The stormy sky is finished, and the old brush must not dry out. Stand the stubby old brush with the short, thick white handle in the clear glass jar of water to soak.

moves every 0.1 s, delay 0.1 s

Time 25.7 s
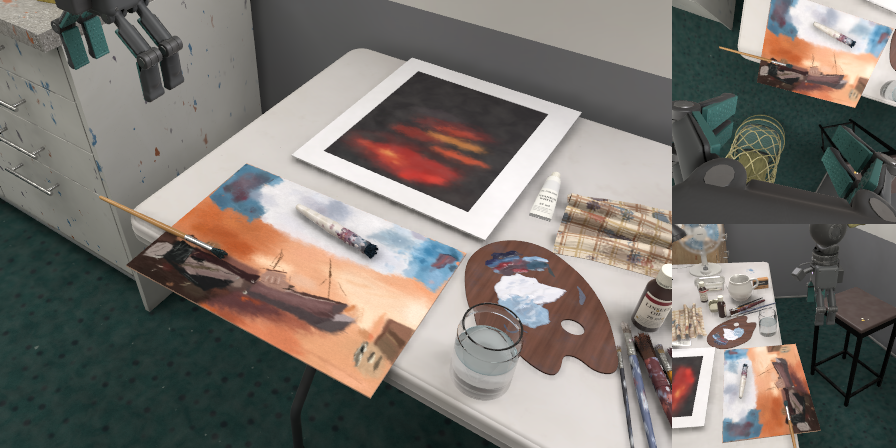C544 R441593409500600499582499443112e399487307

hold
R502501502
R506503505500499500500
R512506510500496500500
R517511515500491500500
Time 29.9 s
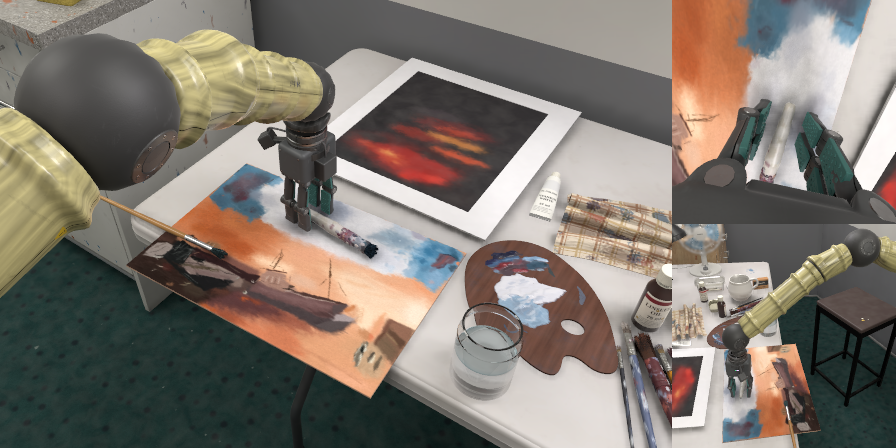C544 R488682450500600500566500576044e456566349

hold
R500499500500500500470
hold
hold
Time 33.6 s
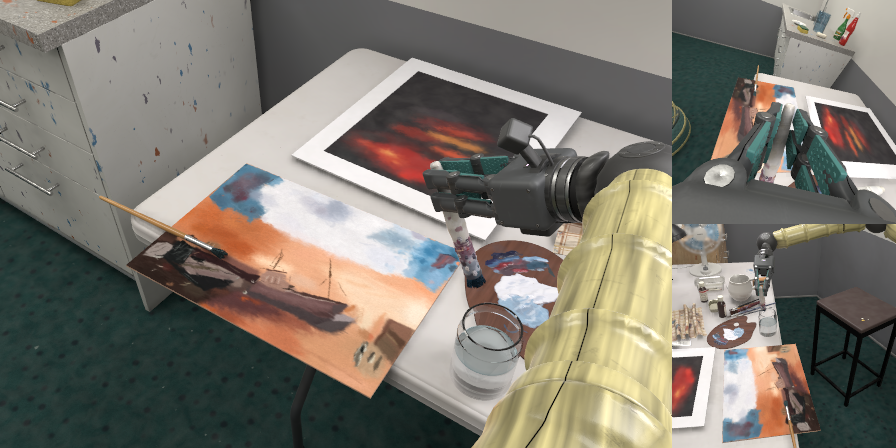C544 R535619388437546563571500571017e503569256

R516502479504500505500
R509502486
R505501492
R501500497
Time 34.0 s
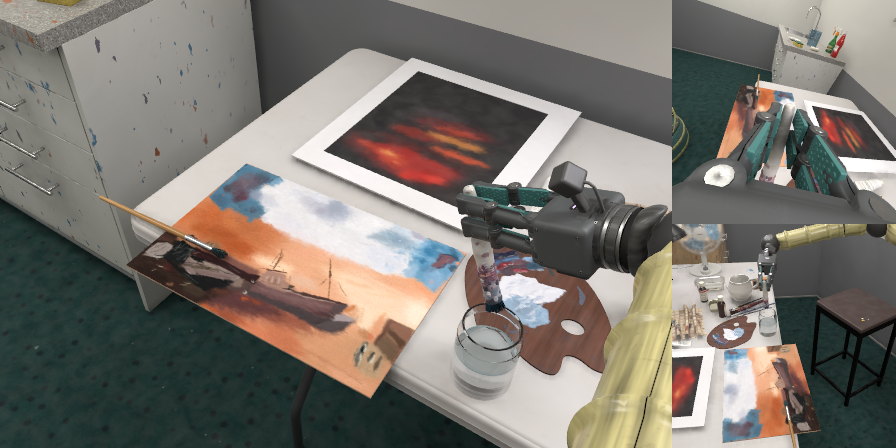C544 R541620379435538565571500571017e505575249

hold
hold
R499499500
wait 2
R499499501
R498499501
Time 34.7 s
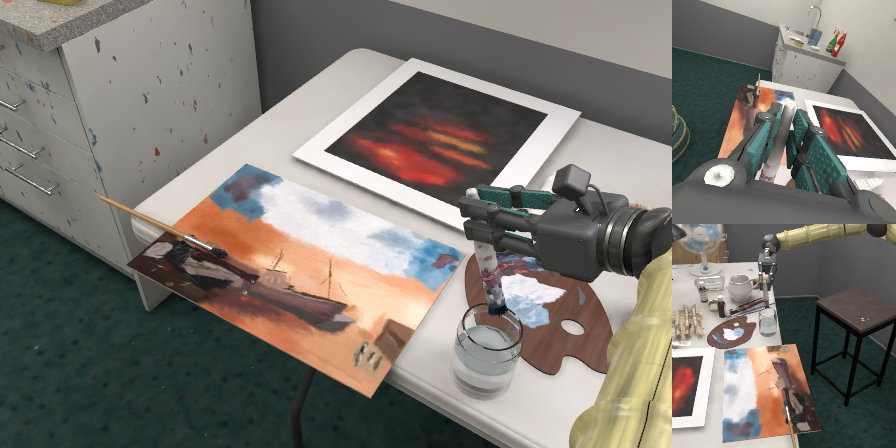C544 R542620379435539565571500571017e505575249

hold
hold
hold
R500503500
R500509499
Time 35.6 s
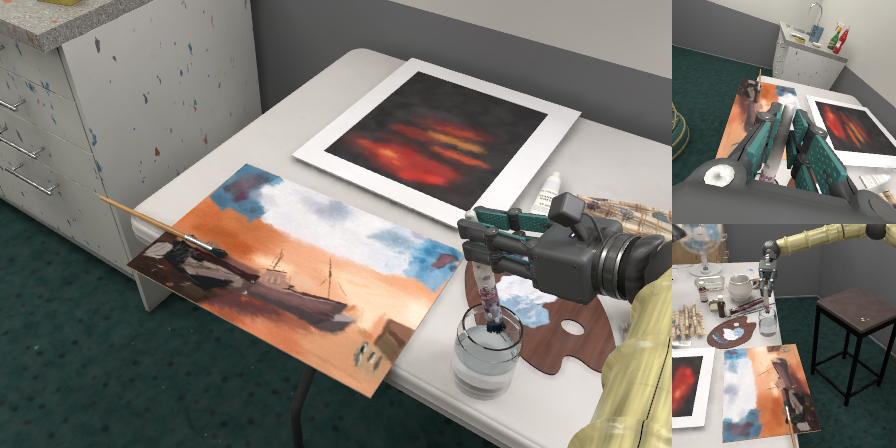C544 R542630378435539565571500571017e506578249

R503532495
R503531496
R503527497
R502522497
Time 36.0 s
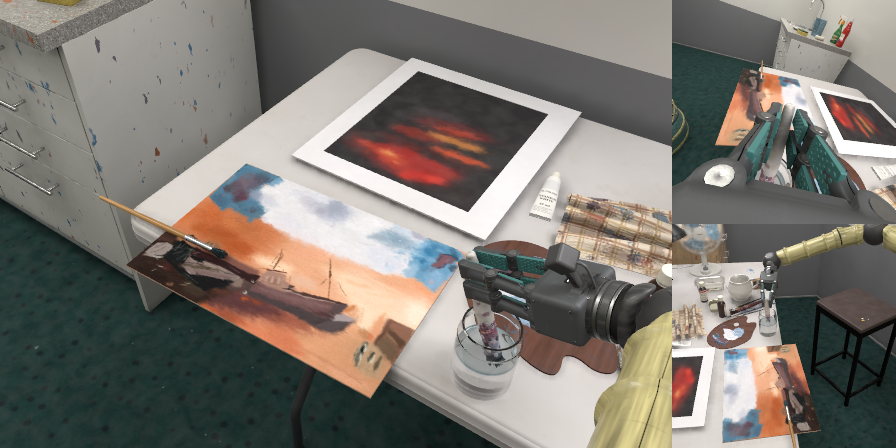C544 R544645375434538565571500571017e507585251

R501516497
R500511499
R500508499
R500506499
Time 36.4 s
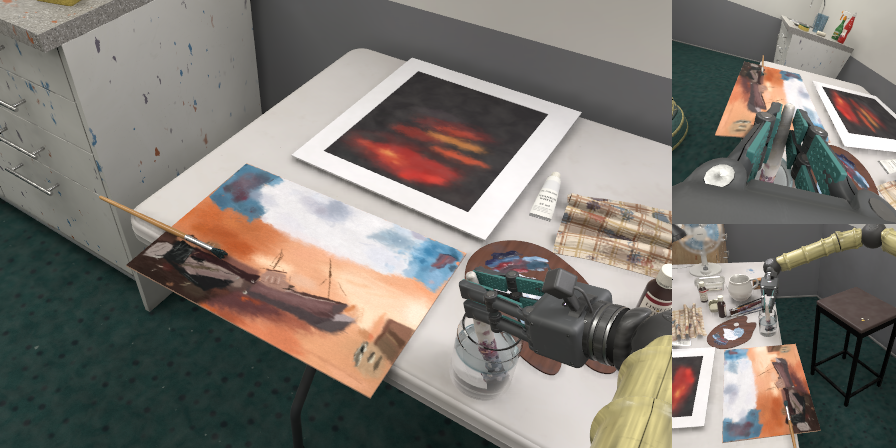C544 R545651374435538565571500571017e507588252

hold
hold
R499499501
hold
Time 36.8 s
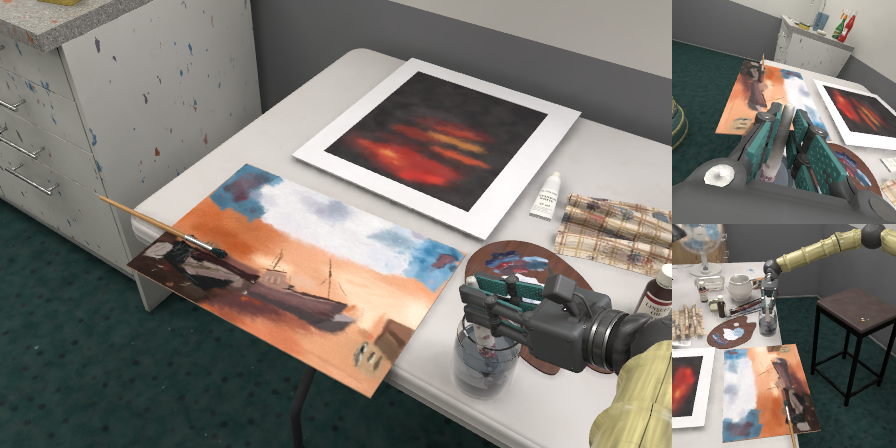C544 R545652374435539565571500571017e507588252

R500499500500500500538
R500499500
hold
hold
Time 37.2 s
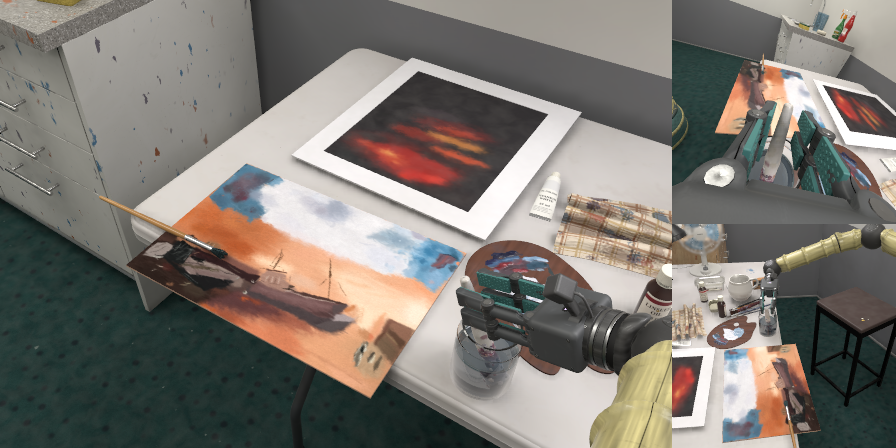C544 R545652374435538565571500571055e507588252

hold
hold
hold
R502497496
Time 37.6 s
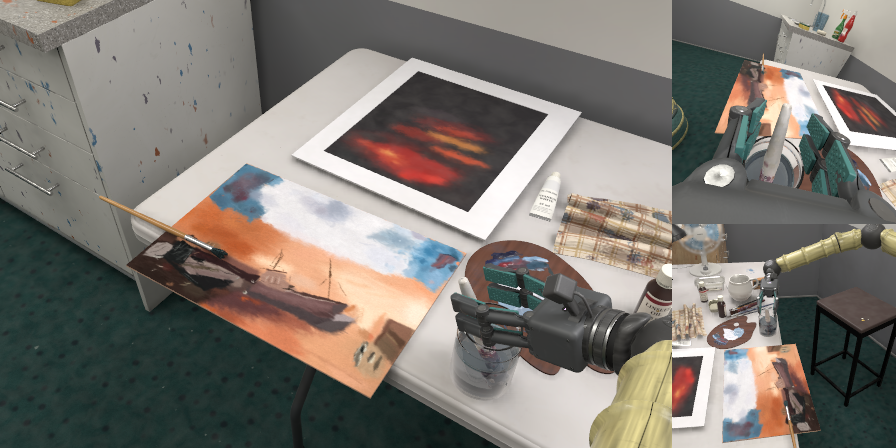C544 R545652374435538565571500571056e507588252

R507493492
R515486485
R520479480
R521472478
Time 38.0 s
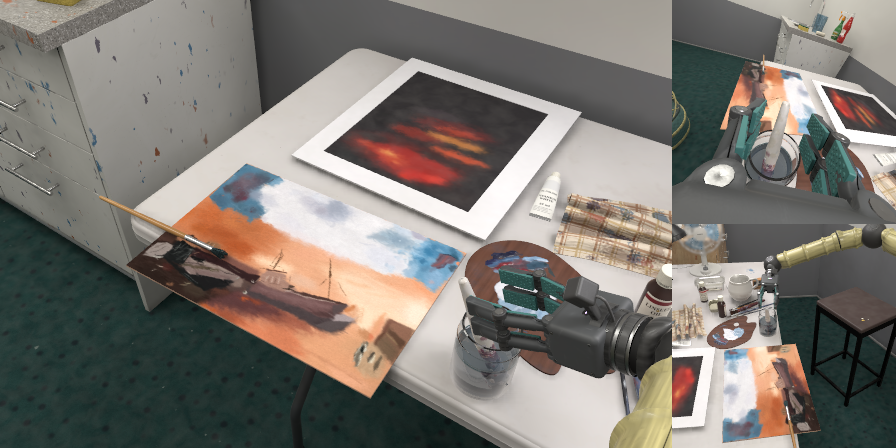C544 R551647368435538565571500571056e507587250

R520469478
R517471482
R513476487
R508483492
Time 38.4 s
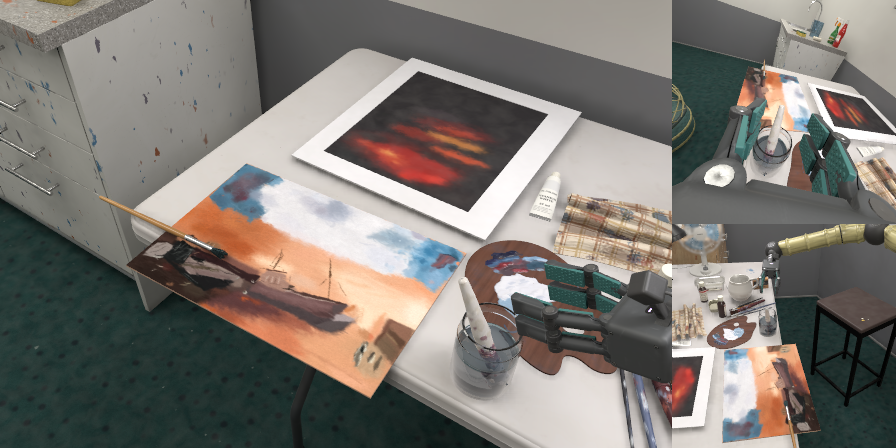C544 R559634360435539565571501571056e506584248

R504490496
R500496498
R499498500
hold
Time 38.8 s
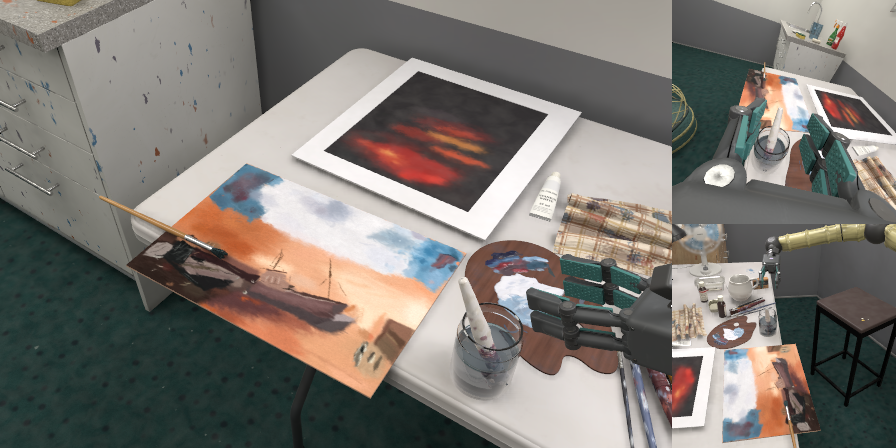C544 R561632359435539565571501571056e506583247

hold
hold
hold
hold
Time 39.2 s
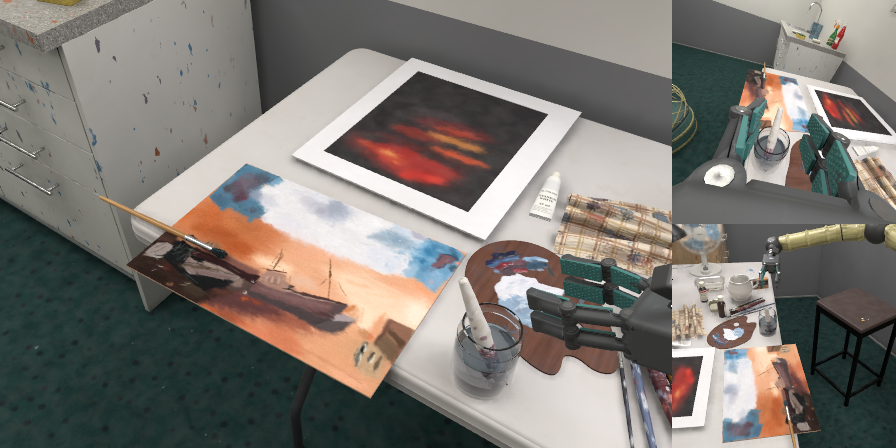C544 R560632359435539565571501571056e506583247

hold
hold
hold
hold
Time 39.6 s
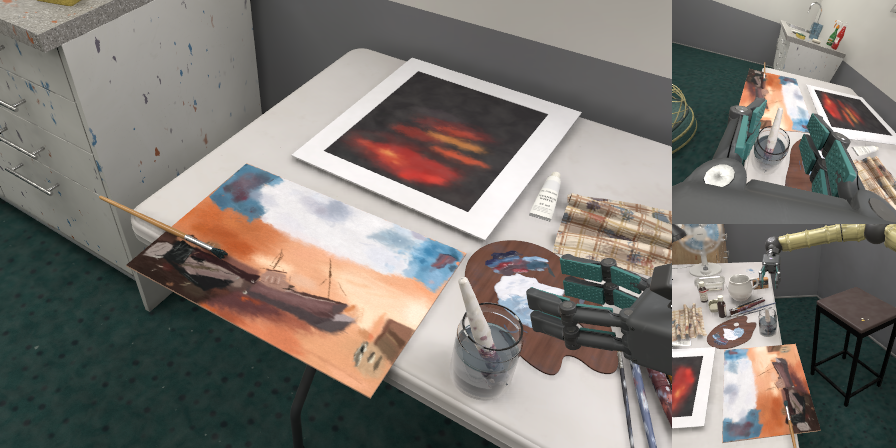C544 R560632359435539565571501571056e506583247

done
